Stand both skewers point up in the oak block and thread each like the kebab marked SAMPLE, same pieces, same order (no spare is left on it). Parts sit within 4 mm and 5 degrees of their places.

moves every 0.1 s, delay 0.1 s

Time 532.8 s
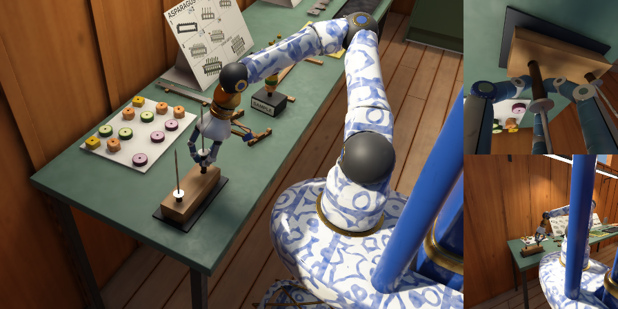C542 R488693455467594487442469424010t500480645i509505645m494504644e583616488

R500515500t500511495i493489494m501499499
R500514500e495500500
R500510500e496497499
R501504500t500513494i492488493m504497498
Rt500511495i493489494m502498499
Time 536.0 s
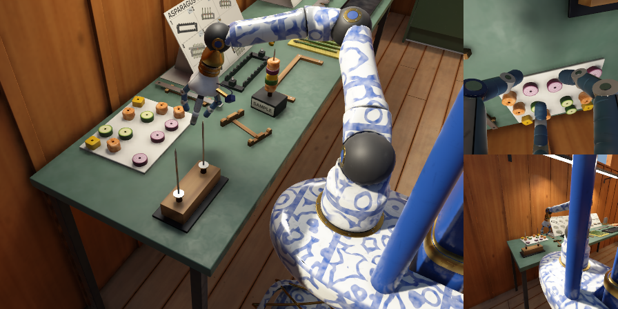C542 R482686498475597501409477465052t500466646i530517646m471517646e576613486

R480509539501520496500
R479510538502520496500
R479511538502519496500
R480511537502518496500
R482512534501517496500
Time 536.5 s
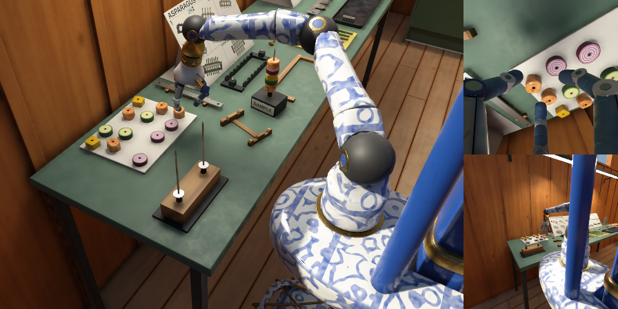C542 R472690519484599507401485498052t500466646i530517646m471517646e557619486

R486510526501514497500
R490507517502509498500
R495504510502505499500
hold
hold
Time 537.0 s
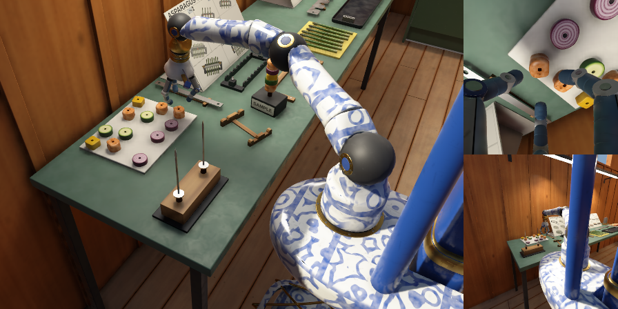C542 R467695531491599509402490519052t500466646i530517646m471517646e541628483

hold
hold
hold
R501500501 B500499502
R503500502500501500500 B501498503
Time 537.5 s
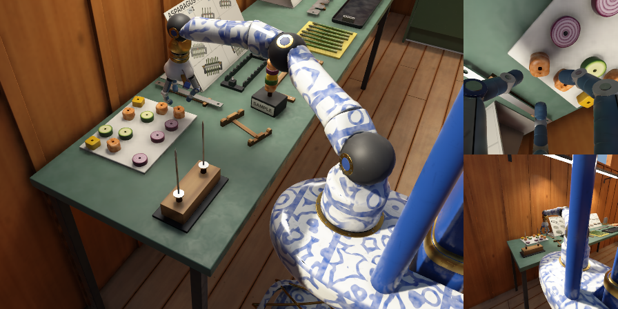C542 R467695531491599510402490519052t500466646i530517646m471517646e541628483

R504500503 B501498504
R504500503500501500500 B501498505
R505499502500501500500 B501498507
R507499504500502500500 B501497508
R508500505500502500500 B501497509
